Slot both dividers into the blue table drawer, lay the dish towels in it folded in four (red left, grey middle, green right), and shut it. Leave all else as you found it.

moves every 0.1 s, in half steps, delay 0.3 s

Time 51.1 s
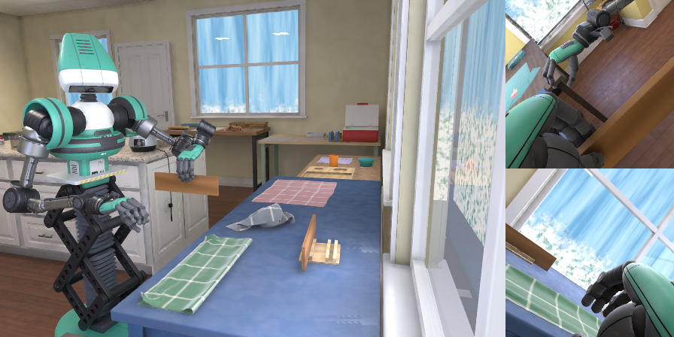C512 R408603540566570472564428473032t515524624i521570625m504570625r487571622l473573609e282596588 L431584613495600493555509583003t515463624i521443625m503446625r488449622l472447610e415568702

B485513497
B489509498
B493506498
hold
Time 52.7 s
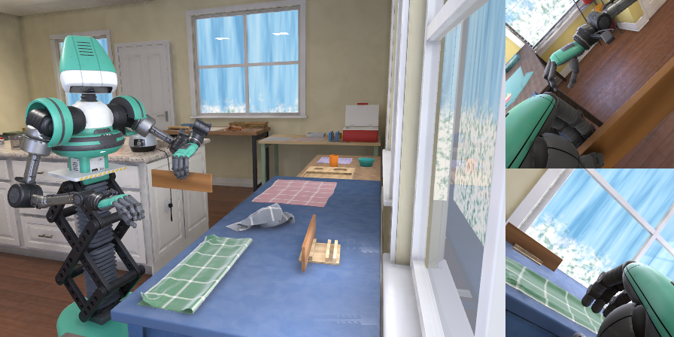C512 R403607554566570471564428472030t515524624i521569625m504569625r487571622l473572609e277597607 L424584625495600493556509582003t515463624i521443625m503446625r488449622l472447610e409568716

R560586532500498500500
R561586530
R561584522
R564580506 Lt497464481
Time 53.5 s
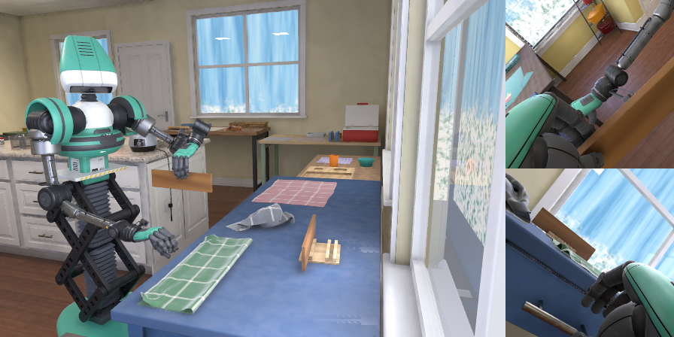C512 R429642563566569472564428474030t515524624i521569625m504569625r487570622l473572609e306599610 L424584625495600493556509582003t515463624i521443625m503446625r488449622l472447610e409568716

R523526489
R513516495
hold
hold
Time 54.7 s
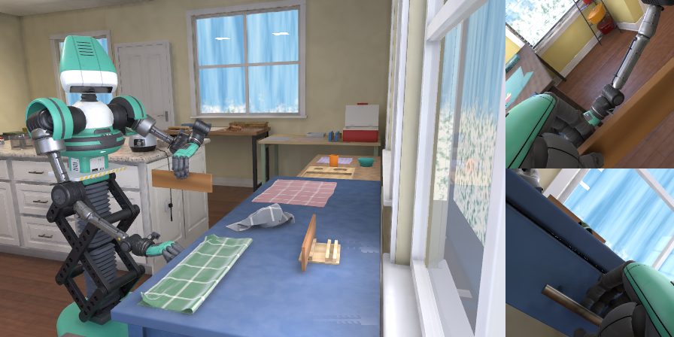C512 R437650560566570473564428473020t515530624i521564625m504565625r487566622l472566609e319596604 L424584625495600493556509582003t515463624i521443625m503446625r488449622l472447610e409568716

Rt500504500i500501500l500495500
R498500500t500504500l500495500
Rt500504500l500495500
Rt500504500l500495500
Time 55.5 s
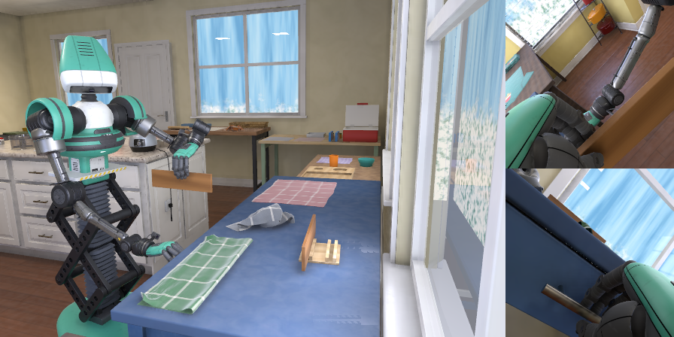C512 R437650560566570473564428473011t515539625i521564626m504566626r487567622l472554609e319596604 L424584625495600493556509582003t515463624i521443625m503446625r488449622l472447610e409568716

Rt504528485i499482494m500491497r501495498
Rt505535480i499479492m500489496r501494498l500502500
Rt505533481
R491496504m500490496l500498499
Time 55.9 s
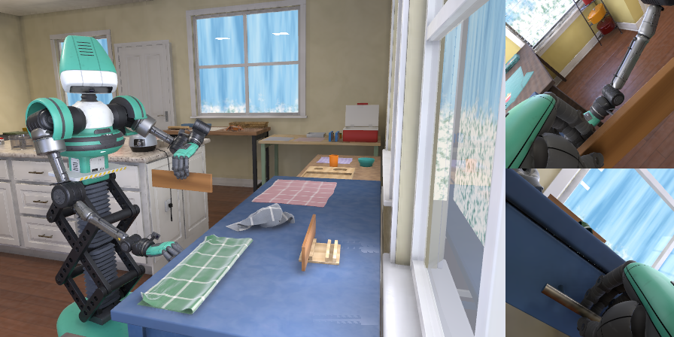C512 R437650560566570473565428473005t516543623i521562625m504565625r487567622l473560609e319596604 L425584625495600493556509582003t515463624i521443625m503446625r488449622l472447610e409568716

R480494508l500497499
R469494509
R460494513500500498500i499479491m501489495l500499500
R447494517
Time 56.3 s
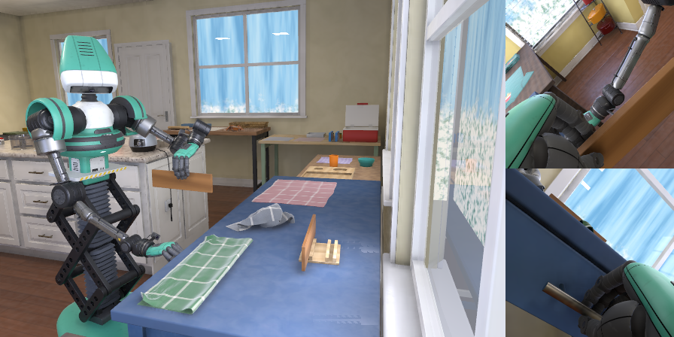C512 R436651560566570472565428474003t516544623i521562625m504564625r488567621l473561609e319596604 L425584625495600493556509582003t515463624i521443625m503446625r488449622l472447610e409568716

R431492523
R420492529
R410492533
R404492534
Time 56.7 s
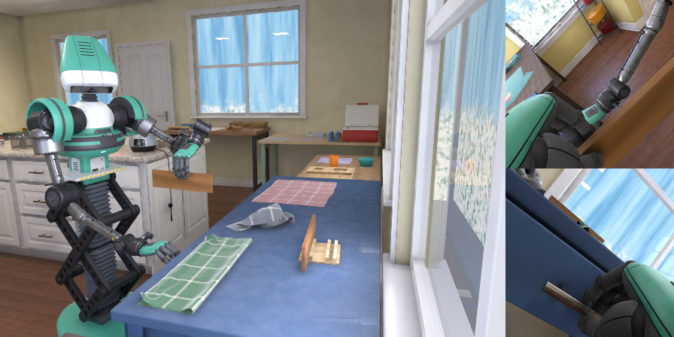C512 R428651562566570472565429474003t516544623i524561625m505564625r488567621l473559609e311598607 L425584625495600493556509582003t515463624i521443625m503446625r488449622l472447610e409568716

R402492533
R404490534t504531482i496480491l500499500
R404490534
R404490534
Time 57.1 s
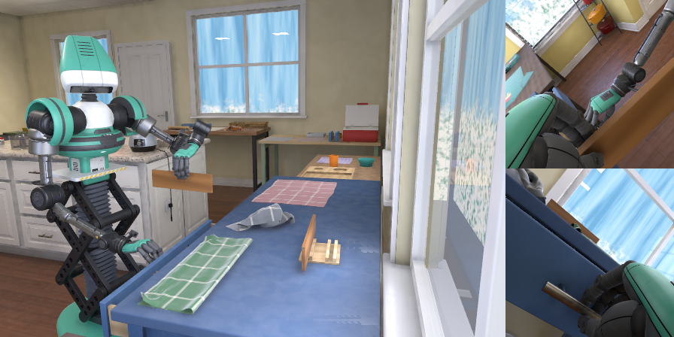C512 R408651569566570472565429474003t516544623i524561625m505564625r488567621l473559609e288600615 L425584625495600493556509582003t515463624i521443625m503446625r488449622l472447610e409568716

R402490533
R402490533
R404488534
R405488532
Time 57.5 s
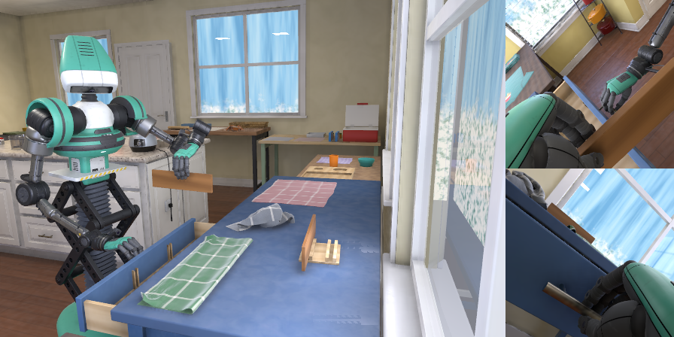C512 R391651575566570472565429474004t515544623i520562625m504564625r488567621l472559609e275597619 L425584625495600493556509582003t515463624i521443625m503446625r488449622l472447610e409568716

R405488532
R409488531l502500500 Lt496465481r501506497
R416488528
R431488523
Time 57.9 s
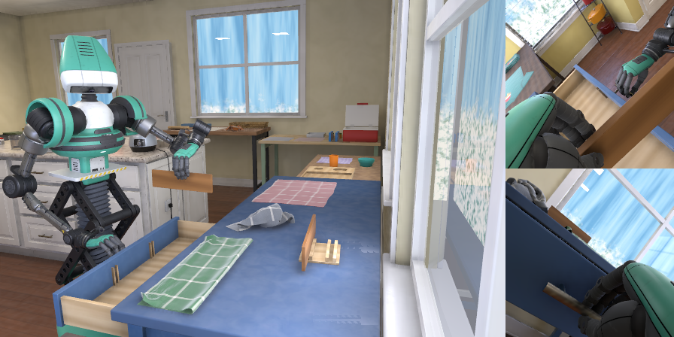C512 R370651582566570472565429473004t515544623i520561625m504564625r488566621l472559609e256588625 L425584625495600493556509582003t515463624i521443625m503446625r488449622l472447610e409568716

R453488516
R473488510
R487488505
hold
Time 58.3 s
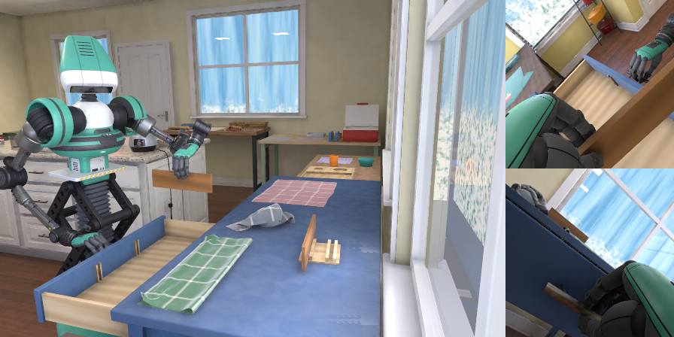C512 R357651586566570472565429473003t515544623i520561625m504564625r488566621l473559609e249582628 L425584625495600493556509582003t515463624i521443625m503446625r488448622l472447610e409568716

hold
R498498502500500500500
hold
R498498502
Rt504530483
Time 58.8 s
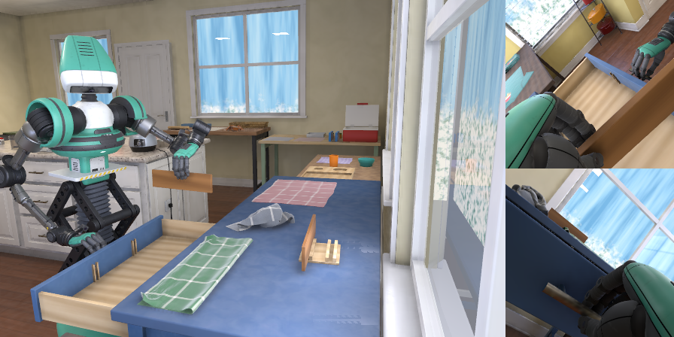C512 R355652586566570472565429473003t515544623i520561625m504564625r488566621l473559609e247581628 L425584625495600493556509582003t515463624i521443625m503446625r488448622l472447610e409568716

R500500500500500500500
hold
hold
hold
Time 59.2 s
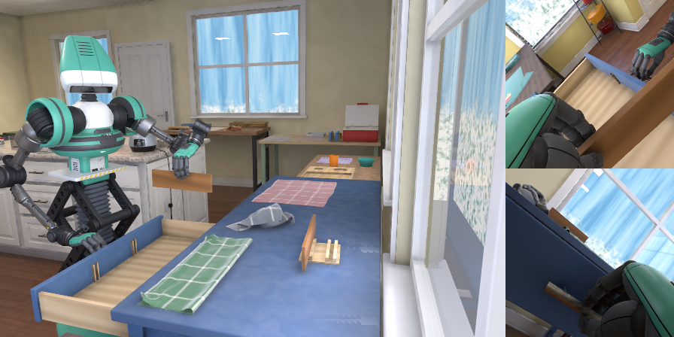C512 R355652586565570471566429474003t515544623i520561625m504563625r488566621l473559609e248581629 L425584625495600493556509582003t515463624i521443625m503446625r488448622l472447610e409568716

R500500500500500500500
hold
hold
hold
Rt503525487i500484494m500492497r500496499l500501500 L492510482502496498500
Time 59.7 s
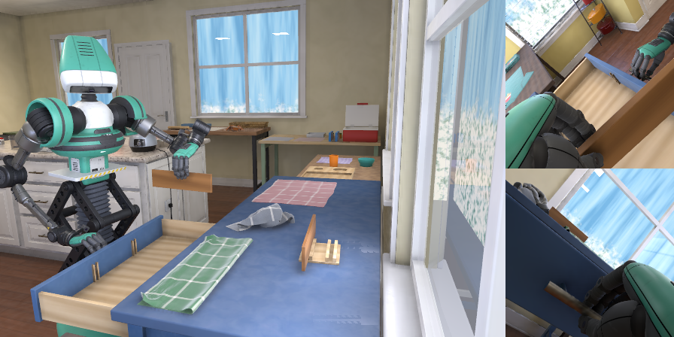C512 R355652586564570470566429475002t515545623i520560625m505563625r488566621l473558608e248581630 L424584625495600493556509582003t515463624i521443625m503446625r488448622l472447610e409568716

Rt501510496i500494498m500497499r500498500l500501500 L484524462502492498500
Rt500499500i500501500m500501500r500501500 L474538441505490497500
R494494501t500499500 L469548427507488497500
R476470505505496495500t500498500i500502500m500502500r500502500l499502500 L466554423505490497500
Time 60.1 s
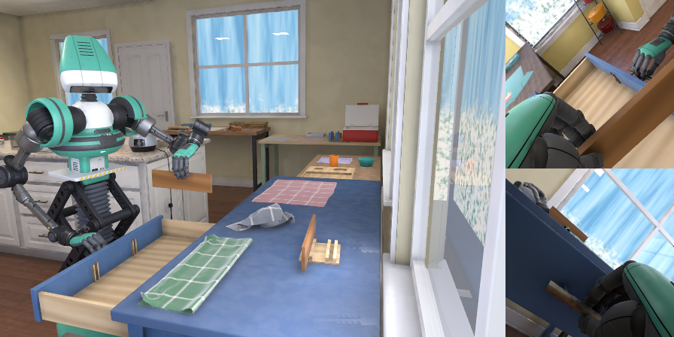C512 R355652586564570469566429475002t515545623i520560624m504563625r488566621l473558608e248581630 L424585624495600493555508583003t515463624i521443625m503446625r488448622l472447610e409568715

R462440506t500499500i500501500m500502500r500502500l500503500 L467554427503494497500
R464418494503498497500t500496500i500504500m500505500r500505500l500506500 L471550438500496498500
R481408477502500500500t500484500i500510500m500509500r500510500l500511501 L477542448
R497406460t500484501i500508500m500507500r500507500l500510501 L483542457
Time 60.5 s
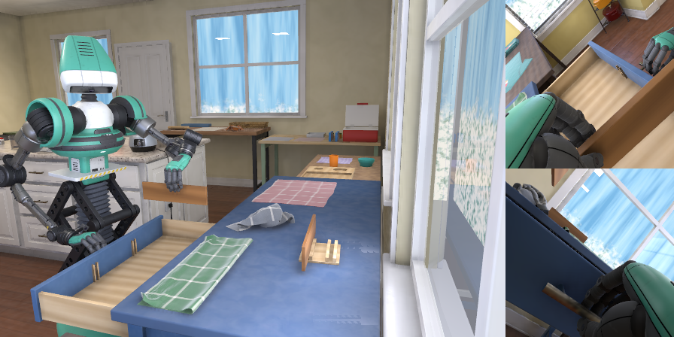C512 R353650587565570471565429474009t515540624i520564625m504565625r488567621l473559608e246579629 L419595610497600497549504587003t515463624i521443625m503446625r488448622l472447610e406570706

R509410451501500504500i500504500m500503500r500503500 L486540462
R522418441495502511500t500494500i500499500m500498500r500498500l500503500 L490532473
R532428433490504518500t500497500r500496500 L493524486
R543440428486506524500r500496500 L497518495
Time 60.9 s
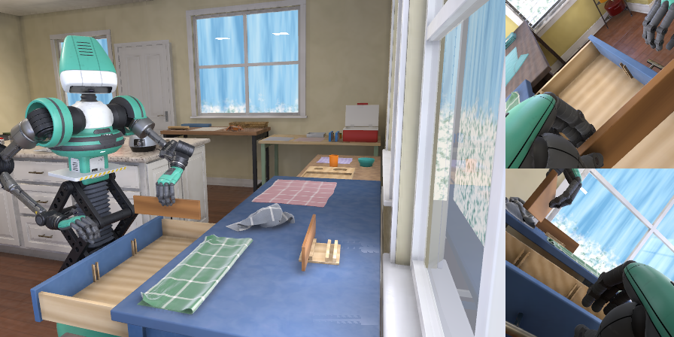C512 R348631582566571473565429473027t515530624i520571625m504573625r488576621l472570609e236568627 L413605598498600498548503588003t515463624i521443625m503446625r488448622l472447610e403572696

R550450425484506527500 L498516498
R553454422483506529500 L498514498
R553456422483506529500 L500516498
R553458422483506529500 L500516498
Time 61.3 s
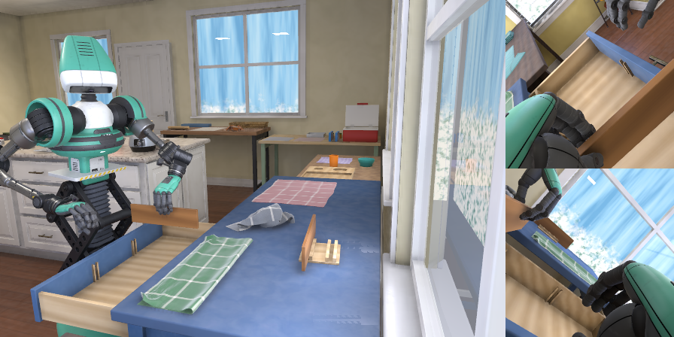C512 R355616568556577468573436475032t515524624i520570625m504571625r488572621l472573609e236569622 L412611594498600498548503588003t515463624i521443625m503446625r488448622l472447610e400573693

R553458422483508529500 L500516500
R553456422483508529500 L500516500
R552458424484506527500 L500516502
R549462429484504525500 L500514502
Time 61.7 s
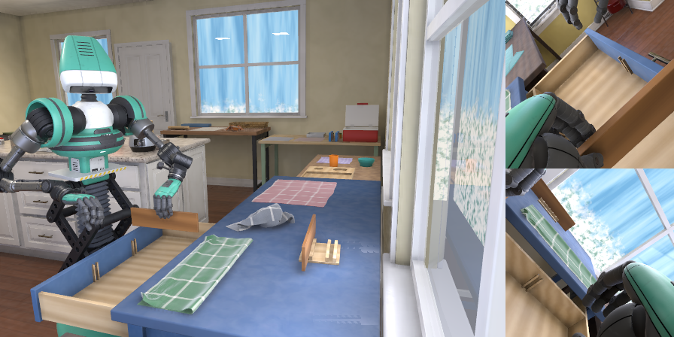C512 R367606549535582454586452479032t515523624i520570625m504571625r488571621l472573609e252583603 L412616593498600497548503588003t515463624i521443625m503446625r488448622l472447610e399574693

R543466438487504522500 L500512500
R529472455490504516500 L500508500
R516482473494504509500 L500504500
R509492490497502503500
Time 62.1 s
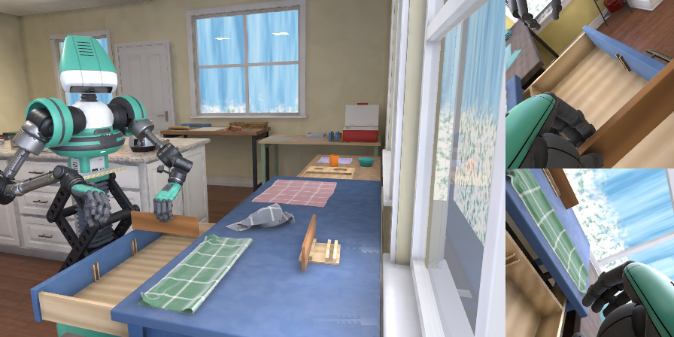C512 R377597532516581443593468480032t515523624i520570625m504571625r488571621l472573609e268585583 L412619594498600497548503588003t515463624i521443625m503446625r488448622l472447610e398575693

hold
hold
hold
L500506500
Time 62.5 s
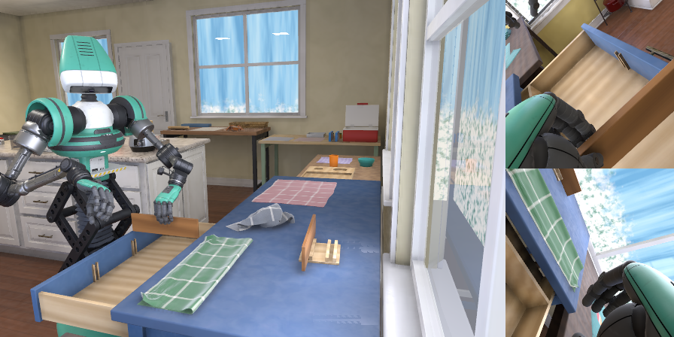C512 R380594527510580440594473479032t515523624i520570625m504571625r488571621l472573609e273584579 L412620593498600497548503588003t515463624i521443625m503446625r488448622l472447610e398575692

L498512500500502502500
L498518500
L498516500
L495514503
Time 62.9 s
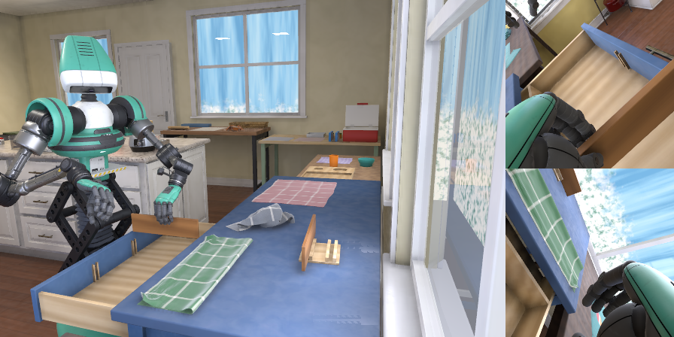C512 R380594527510580440594473479032t515523624i520570625m504571625r488571621l472573609e273584579 L412621593498600497548503588003t515463624i521443625m503446625r488448622l472447610e398575692

L491508504
L491502504t498465482i499521490m502511495r501507496
L491500504
L493500503
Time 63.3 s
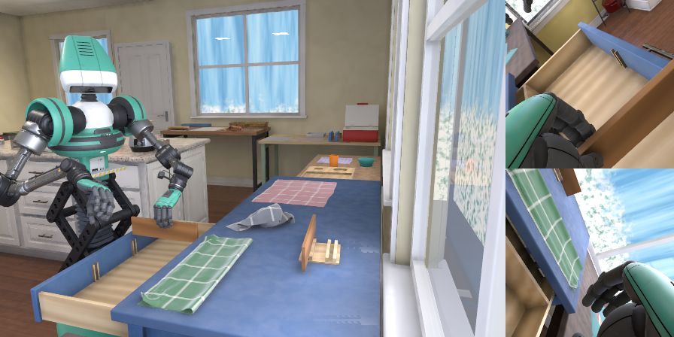C512 R380594527510580440594473479032t515523624i520570625m504571625r488571621l472573609e273584579 L411625594497600497548504587003t515463624i521443625m503446625r488448622l472447610e397576692

L496502501m500509496r500505497
L496508501
L498512502
L498512502r501504498
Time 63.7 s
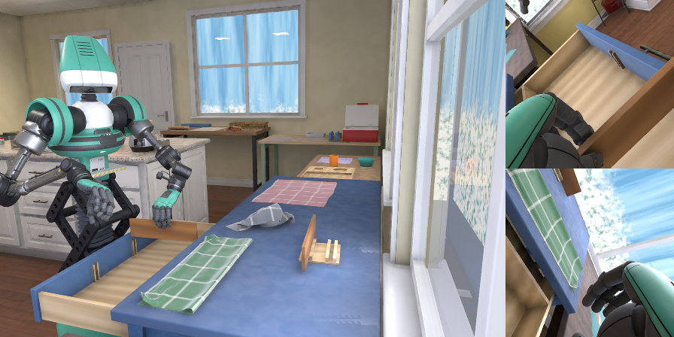C512 R380594527510580440594473479032t515523624i520570625m504571625r488571621l472573609e273584579 L410625594497600497548504587004t514463624i519443625m506446626r488449621l472447610e397577693

L498510500
hold
hold
L498498502
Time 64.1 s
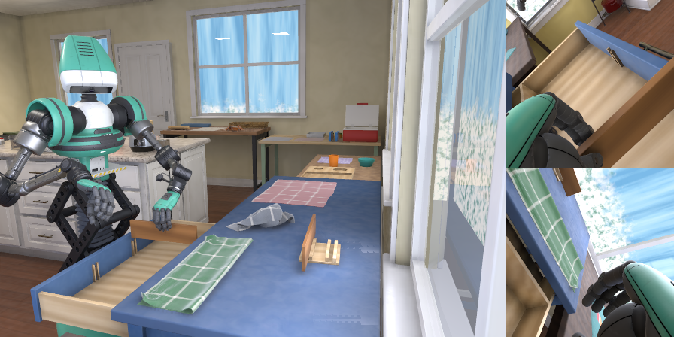C512 R380594527510580440594473479032t515523624i520570625m504571625r488571621l472573609e273584579 L410627594497600497548504587004t514463624i519443625m506445626r486448621l472447610e396577693

hold
Lm499510495
L500504500502500502500
L500508500503498505500
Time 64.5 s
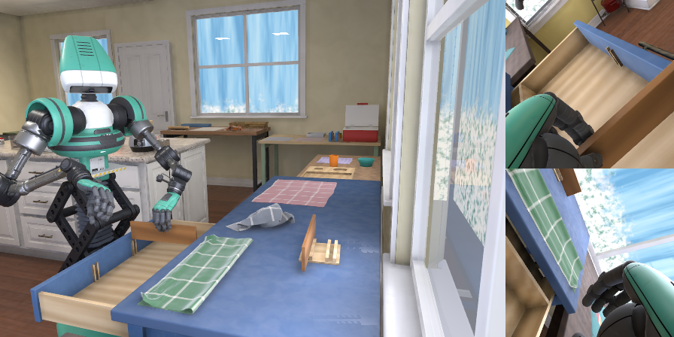C512 R380594527510580440594473479032t515523624i520570625m504571625r488571621l472573609e273584579 L410628594497600497548504587004t514463624i519443625m506445626r487448621l472447610e396577693

L500510500t500465482m500512494
L500512502
L500514502
L498518502
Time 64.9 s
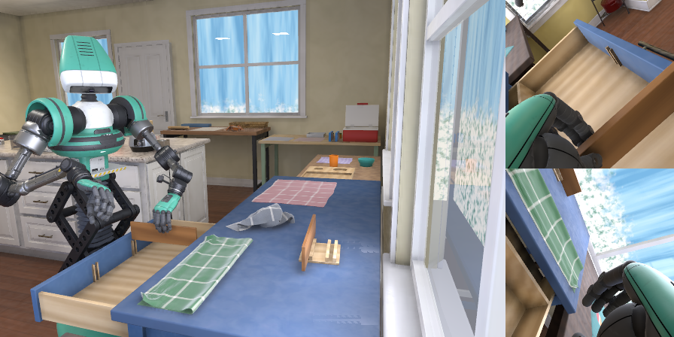C512 R380594527510580440594473479032t515523624i520570625m504571625r488571621l472573609e273584579 L410629594495600498548504588004t513463624i518443625m504445626r487448621l472447610e396577692

L498528502i501522490m502513493
L498538500
L496548501
R498498500 L496548501t502465482i499521490m500511494
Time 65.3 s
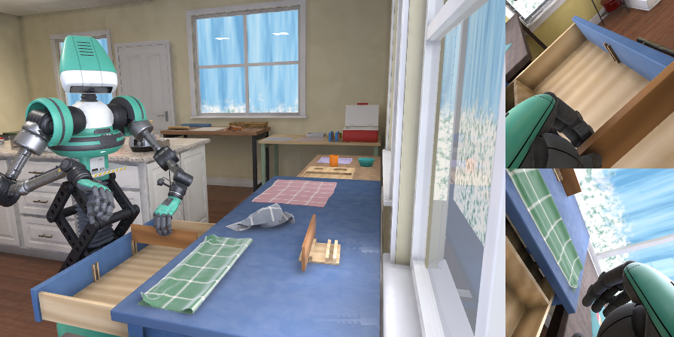C512 R381594527510580440594473479032t515523624i520570625m504571625r488571621l472573609e273584579 L410634594495600498547504588004t513463624i519443625m504445626r487448621l472447610e395578691

L495544503
L496538501500502500500
L498522502
L500506500
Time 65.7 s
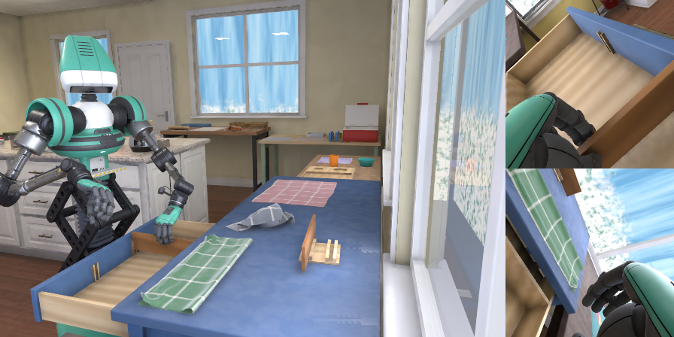C512 R380594527510580440594473479032t515523624i520570625m504571625r488571621l472573609e273584579 L410642594495600499547504588004t513463624i519443625m505445626r487448621l472447610e393578689

hold
Lt503465482i502522490m500512494r501504498
L500498500
hold
Li498521490m502513493
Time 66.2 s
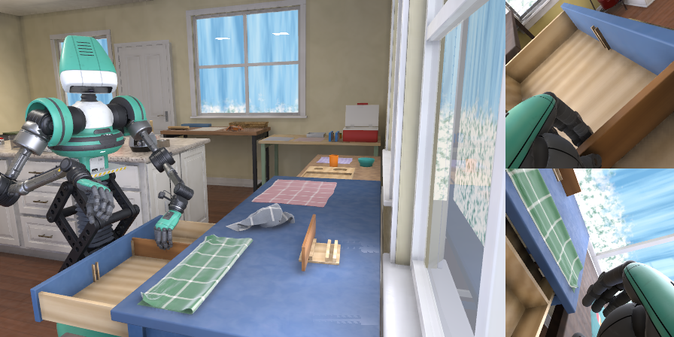C512 R380594527510579440594473479032t515523624i520570625m504571625r488571621l472573609e273584579 L410646594495600498548504588004t512463624i517443625m504445626r487448621l472447610e391578687

hold
hold
Lt503464482i495520491m501511494r501503499
L498498502
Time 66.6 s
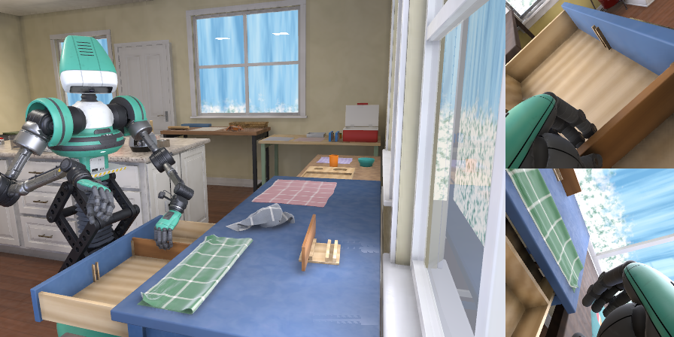C512 R380594527510580440594473479032t515523624i520570625m504571625r488571621l472573609e273584579 L410646594495600499548504588004t513463624i523443625m503446625r487448621l472447610e391578687

hold
hold
Lt503463481r501503498
Lt501478491i492513494m501506497r500502499
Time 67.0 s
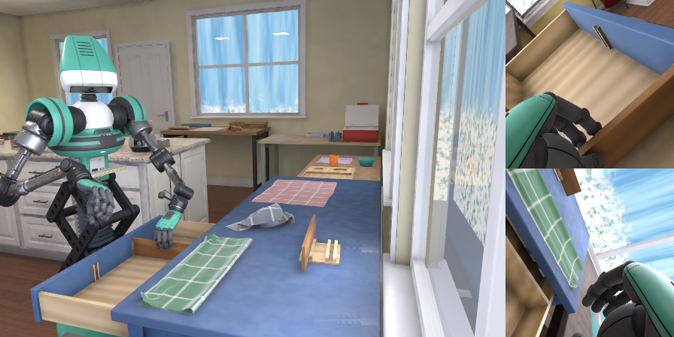C512 R380594527510580440594473479032t515523624i520570625m504571625r488571621l472573609e273584579 L410646594495600498547504588004t515464624i529443625m504447625r487449621l472447610e391578687

Lt500498500i499501500m500501500r500501500
Lt500501500i501499500m500499500r500499500l500499500
Lt500501500i503499500m500499500r500498500l500498500
Lt501501499i502499499m500498499r500497500l500497500
Lt501502499i501498499m500497499r500497500l500496500
Lt501506500i498494500m500491500r500491500l500488500
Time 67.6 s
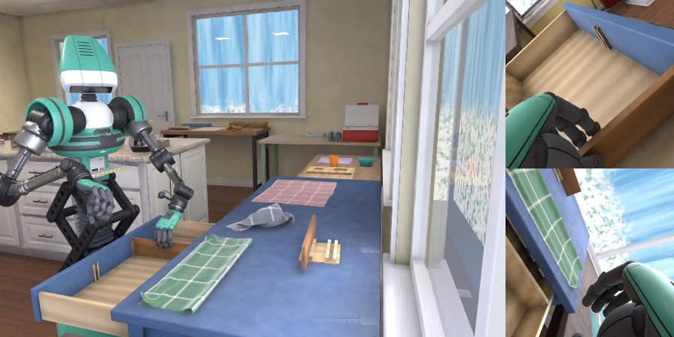C512 R380594527510580440594473479032t515523624i520570625m504571625r488571621l472573609e273584579 L410646594495600498548504588008t514466625i528442626m504446626r487448621l472447610e391578687

Lt500510500i494487500m500486501r500485500l501487500
Li493489500
Lt500505500i494494500m500493500r500491501l500492500
Li496500500r500496501l499494500
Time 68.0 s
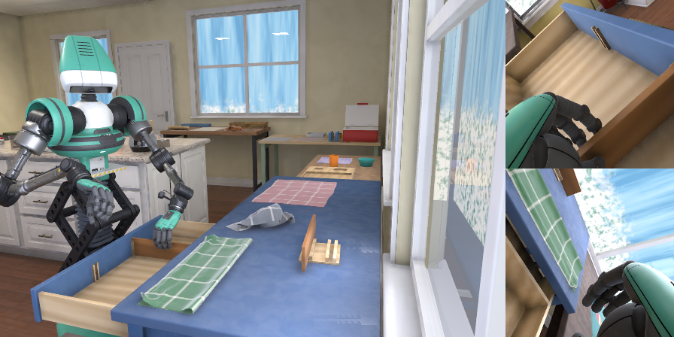C512 R380594527510580440594473479032t515523624i520570625m504571625r488571621l472573609e273584579 L410646594495600499548504588014t515469624i530439625m504441625r487444621l472442610e391578687

hold
L500490500
L500470500
L503450505500498500500
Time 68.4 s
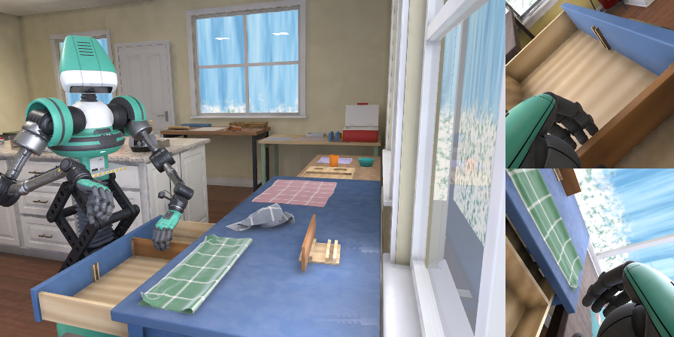C512 R380594527510580440594473479032t515523624i520570625m504571625r488571621l472573609e273584579 L410646594495600499548504588033t515477624i522429625m504430625r487430622l473429610e391578687

L508438512500496498500
L515430524500492498500
L525424543503486497500
L534420559503482497500
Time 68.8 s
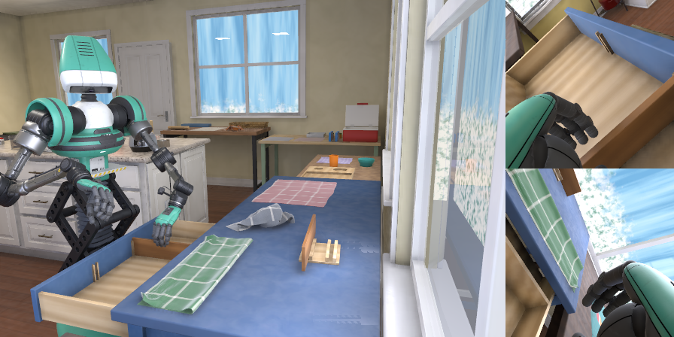C512 R380594527510580440594473479032t515523624i520570625m504571625r488571621l472573609e273584579 L410640594495600498548504588032t515477624i521430625m504430625r487429622l472427610e393578690

L538422568503480495500
L537428574503480497500
L535438582502478498500
L531448591500478500500
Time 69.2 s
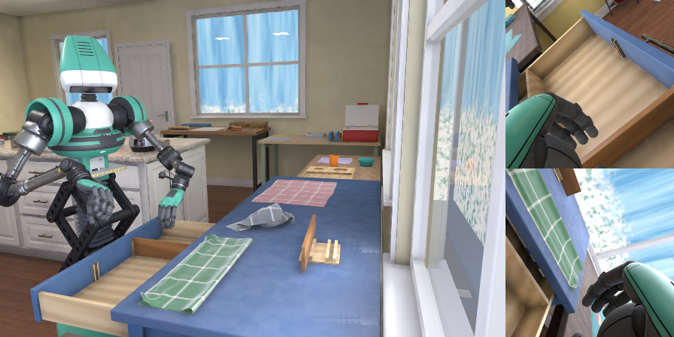C512 R380594527510580440594473479032t515523624i520570625m504571625r488571621l472573609e273584579 L415624603498600499539502592032t515477624i521430625m504430625r487429622l472427610e398579702

L529456597500478500500
L528462601502476500500
L528466603502476500500
L526466600502478500500
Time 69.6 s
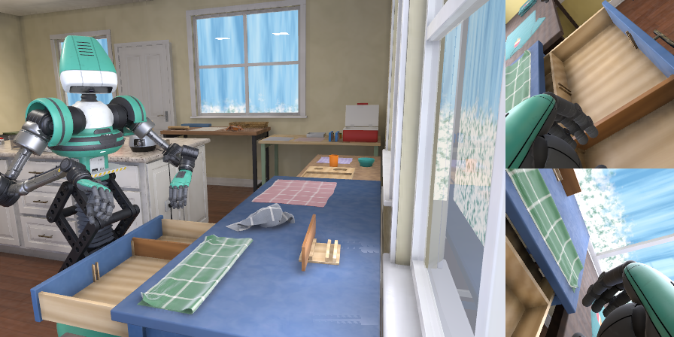C512 R380594527510580440594473479032t515523624i520570625m504571625r488571621l472573609e273584579 L422610620500600500524500597032t515477624i521430625m504430625r487429622l472427610e401578720

L528466601502478500500
L527466598500478500500
L526468592500478502500
L522474577502482502500
